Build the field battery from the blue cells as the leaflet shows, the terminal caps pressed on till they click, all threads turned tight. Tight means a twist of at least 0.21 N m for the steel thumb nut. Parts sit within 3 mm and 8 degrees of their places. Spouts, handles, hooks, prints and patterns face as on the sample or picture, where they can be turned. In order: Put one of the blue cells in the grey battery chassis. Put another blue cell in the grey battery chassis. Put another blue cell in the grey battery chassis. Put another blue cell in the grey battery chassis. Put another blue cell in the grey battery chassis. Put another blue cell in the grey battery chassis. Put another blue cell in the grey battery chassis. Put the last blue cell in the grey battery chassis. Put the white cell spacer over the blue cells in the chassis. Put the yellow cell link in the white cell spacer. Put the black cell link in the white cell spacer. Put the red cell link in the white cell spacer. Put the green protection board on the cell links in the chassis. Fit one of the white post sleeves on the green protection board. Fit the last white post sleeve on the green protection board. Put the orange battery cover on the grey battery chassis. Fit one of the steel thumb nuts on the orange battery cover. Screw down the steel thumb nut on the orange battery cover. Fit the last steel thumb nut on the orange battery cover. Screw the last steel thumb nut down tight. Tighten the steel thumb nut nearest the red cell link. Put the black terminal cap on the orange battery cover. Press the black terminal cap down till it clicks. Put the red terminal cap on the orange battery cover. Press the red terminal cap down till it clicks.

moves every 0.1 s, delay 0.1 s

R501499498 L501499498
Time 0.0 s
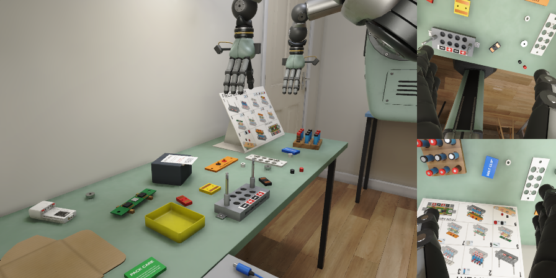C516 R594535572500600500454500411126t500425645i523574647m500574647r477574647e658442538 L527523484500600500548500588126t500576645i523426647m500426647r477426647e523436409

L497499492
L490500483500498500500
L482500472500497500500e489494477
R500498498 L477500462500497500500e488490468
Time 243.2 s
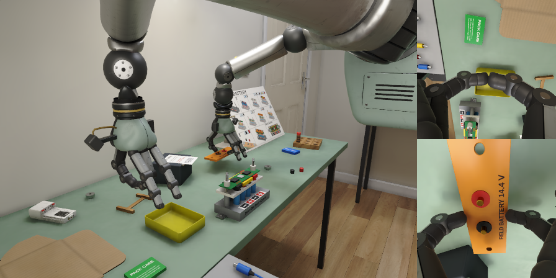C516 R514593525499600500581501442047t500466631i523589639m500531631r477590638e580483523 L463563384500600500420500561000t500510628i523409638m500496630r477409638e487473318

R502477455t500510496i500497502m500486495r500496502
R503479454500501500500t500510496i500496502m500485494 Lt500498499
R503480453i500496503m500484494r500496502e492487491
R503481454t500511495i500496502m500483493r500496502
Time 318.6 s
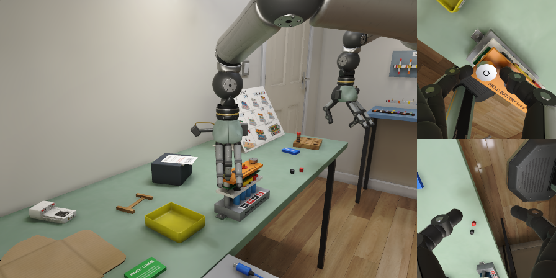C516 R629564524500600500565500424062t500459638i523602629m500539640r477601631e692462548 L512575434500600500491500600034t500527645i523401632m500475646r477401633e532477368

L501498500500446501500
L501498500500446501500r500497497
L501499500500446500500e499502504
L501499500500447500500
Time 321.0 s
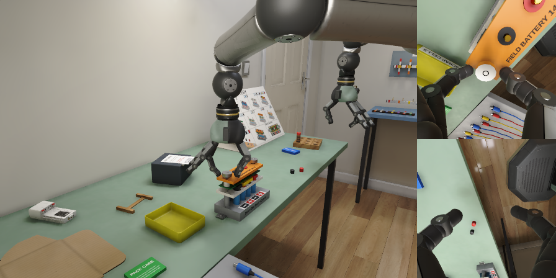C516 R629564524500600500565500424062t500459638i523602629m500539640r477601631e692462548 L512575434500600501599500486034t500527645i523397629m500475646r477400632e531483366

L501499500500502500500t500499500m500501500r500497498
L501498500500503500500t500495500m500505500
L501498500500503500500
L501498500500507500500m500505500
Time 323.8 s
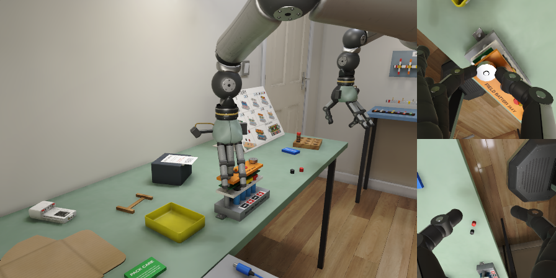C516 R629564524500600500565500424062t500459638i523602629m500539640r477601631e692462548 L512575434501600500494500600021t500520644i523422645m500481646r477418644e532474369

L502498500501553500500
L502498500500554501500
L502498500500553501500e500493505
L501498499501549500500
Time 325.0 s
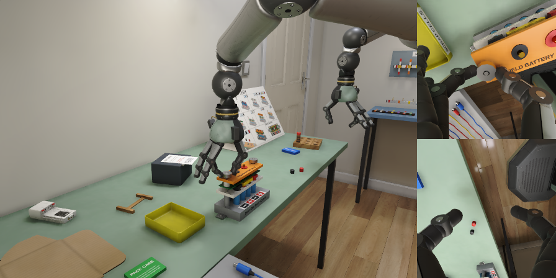C516 R629564524500600500565500424062t500459638i523602629m500539640r477601631e692462548 L512575434501600500592499540021t500520645i523422645m500481647r477418644e532473369

L501499499500501500500t500501500
L502499500500494500500t500501500m500500499
L502499500500475500500t500503500m500497500
L501499500500456500500t500505500i500492496m500495500r500493496e499502502
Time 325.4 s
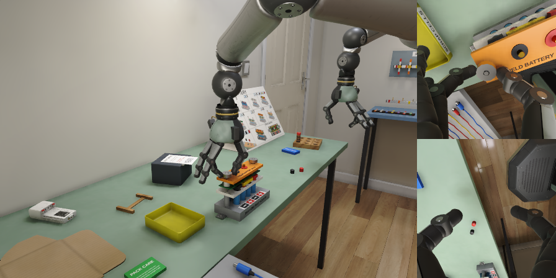C516 R629564524500600500565500424062t500459638i523602629m500539640r477601631e692462548 L512575434501600500592499539025t500522645i523422645m500479647r477418644e532473369

L501498500500447500500t500504500i500486492r500488493
L501499500499446500500i500483489m500497500r500485490
L501499500499446500500i500484489m500499500r500487490
L501499500500447500500i500488491r500490492e500502501
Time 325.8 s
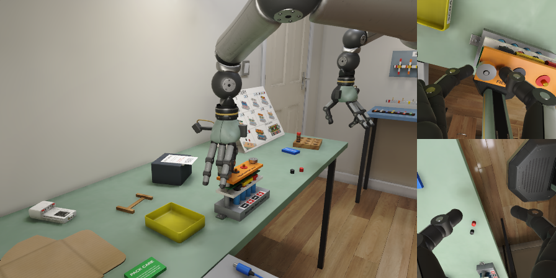C516 R629564524500600500565500424062t500459638i523602629m500539640r477601631e692462548 L512575434501600500532499595034t500526645i523408637m500475647r477406637e532475369

L501499499500446501500
L502498500499446500500i500496497r500496497
L502499500499446500500
L501499500499446500500
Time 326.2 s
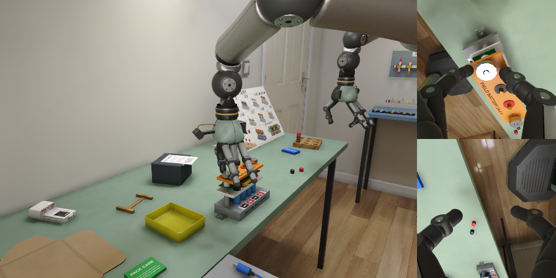C516 R629563524500600500565500424062t500459638i523602629m500539640r477601631e692463548 L512575434501600501453500588034t500526645i523398630m500475647r477398630e532477368

L501499500500446500500r500499499e499503502
L501499500500447500500
L501499499500446500500
L502499499499446500500r500498498e499503503
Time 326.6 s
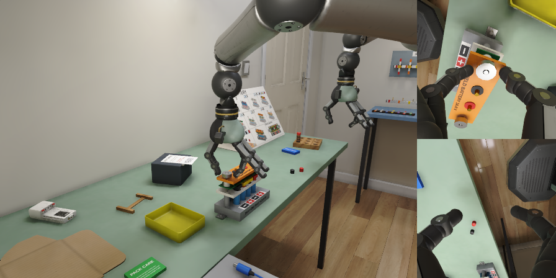C516 R629564524500600500565500424062t500459638i523602629m500539640r477601631e692462548 L512575434501600501403500525034t500526645i523398629m500475647r477399631e531478367

L502498500499446500500
L501499500500447500500
L501499500500446500500e500501501
L502499500499446500500
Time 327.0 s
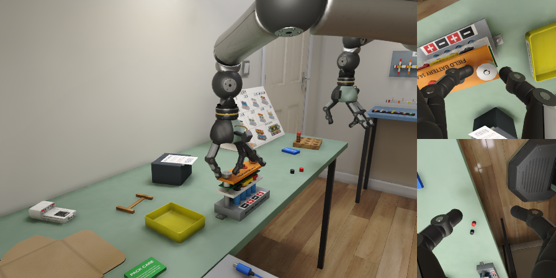C516 R629564524500600500565500424062t500459638i523602629m500539640r477601631e691462548 L512575434501600501415501447034t500526645i523398629m500475647r477399631e531480367

L502498500499446500500
L501499499500447500500
L501499499500446500500
L501499500500446500500e499500502
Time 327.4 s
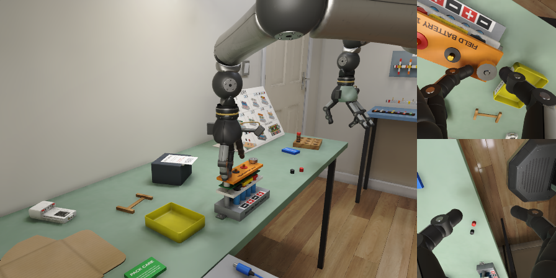C516 R629564524500600500565500424062t500459638i523602629m500539640r477601631e692463548 L512575434500600501472501404034t500526645i523398629m500475647r477399631e531482367

L501499500499446500500
L502499500499446500500e499496504
L502499500500446500500
L501498501500446500500e500498501
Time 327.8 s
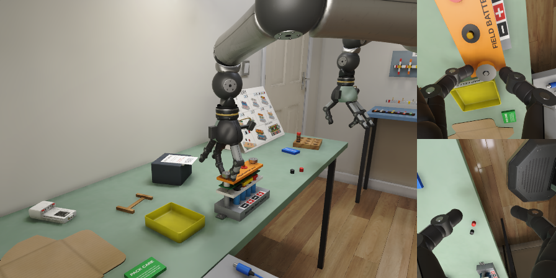C516 R629564524500600500565500424062t500459638i523602629m500539640r477601631e691462548 L512575434500600500560500420034t500526645i523398629m500475647r477399631e531481367

L501499499499447500500
L501498500499451500500
L502499500500469500500
L502499499500489500500
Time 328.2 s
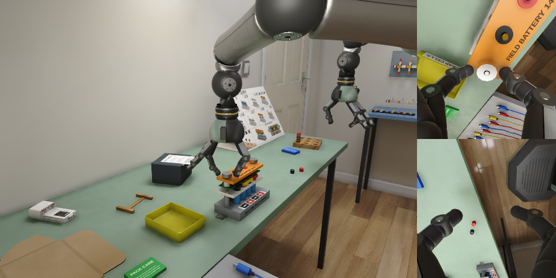C516 R629563524500600500565500424062t500459638i523602629m500539640r477601631e692463548 L512575434501600500598499482034t500526645i523398629m500475647r477399631e531482367

hold
hold
L501499501500502500500t500498500m500502500r500498498
L501499501500503500500t500495500m500505500
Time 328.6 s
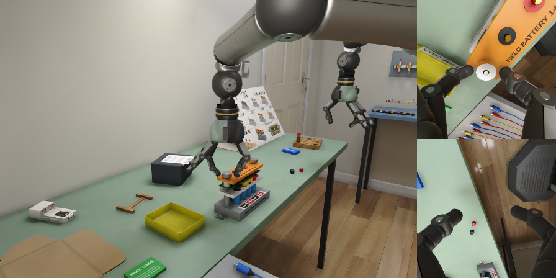C516 R629564524500600500565500424062t500459638i523602629m500539640r477601631e692463548 L512575434501600500599499486034t500526645i523398629m500475647r477399631e531482367

L501499500500503501500
L502499500500507501500t500495500m500505500
L502499500501525500500t500495500m500505500
L501499500501543500500t500495500m500505500e499497502
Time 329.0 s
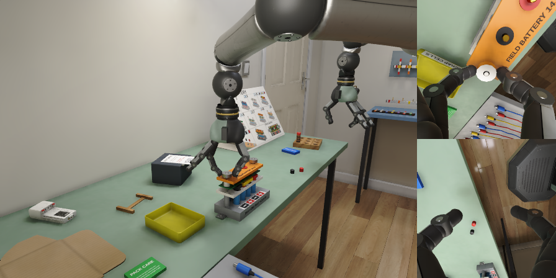C516 R629564524500600500565500424062t500459638i523602629m500539640r477601631e692463548 L512575434500600500597500474025t500522645i523398629m500480647r477400631e531482367

L501499499500551500500t500497499m500505499r500498498
L501499499500553500500t500491497i500502502m500513495r500501500
L501499500501553500500t500486494i500506505m500520491r500504503e500496503
L501499500501553500500t500485494i500507506m500522490r500506505
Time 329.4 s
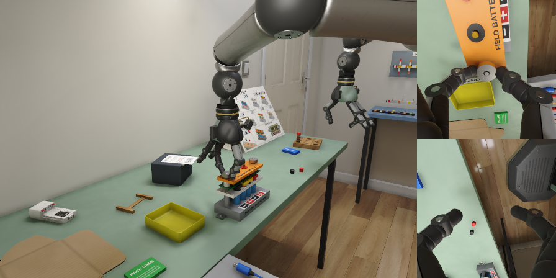C516 R629564524500600500565500424062t500459638i523602629m500539640r477601631e691462548 L512575434501600501552500414022t500521645i523398630m500481647r477402633e531481367

L501498500501553500500t500483494i500507506m500522491r500505504
L500498500501553500500t500484494i500506505r500504503
L500498500501553500500i500507505e500494504
L501498501500553500500r500503502
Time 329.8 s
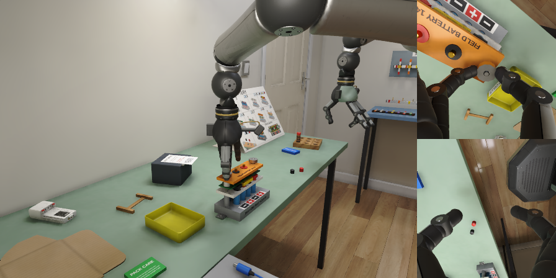C516 R629564524500600500565500424062t500459638i523602629m500539640r477601631e692462548 L512575434501600501474501403020t500520645i523406637m500482646r477408638e531480367

L501498501500553501500
L500498501501552500500
L501498501501553500500e499495504
L501498501501553500500r500501501
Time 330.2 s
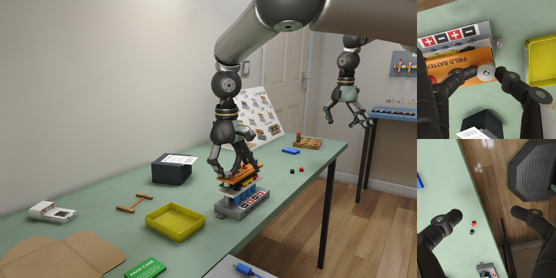C516 R629564524500600500565500424062t500459638i523602629m500539640r477601631e692463548 L512575434502600500417501444020t500520645i523413641m500482646r477411640e532478368

L501498501501553500500
L501498501501553500500e500493504
L502498501501553500500
L502498501501553501500
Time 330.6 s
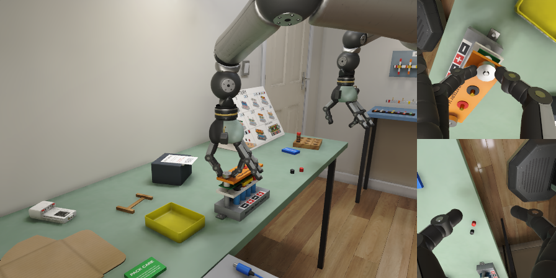C516 R629564524500600500565500424062t500459638i523602629m500539640r477601631e692462548 L512575434502600500405501530020t500519645i523414642m500481647r477413641e531476369

L502498501501553500500
L502498501500553500500
L502498501500553500500
L502498501501554500500
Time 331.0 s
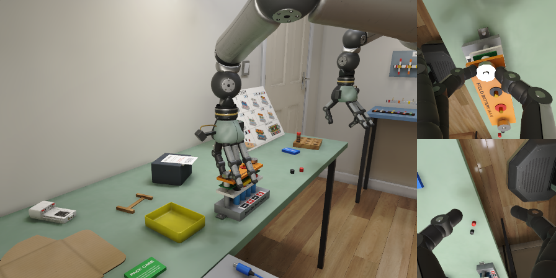C516 R629564524500600500565500424062t500459638i523602629m500539640r477601631e692462548 L512575434501600499456501590020t500519645i523414642m500481647r477413641e531475370

L502498500501552500500
L502498500501553500500
L502498500501554500500
L502498500501552500500e499505501
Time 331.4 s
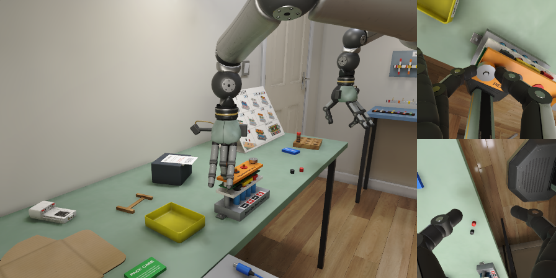C516 R629564524500600500565500424062t500459638i523602629m500539640r477601631e692462548 L512575434501600500525500597020t500519645i523414642m500481647r477413641e532474370

L502498500501552500500
L502498499501549500500
L502498499500531500500
L501498500500511500500
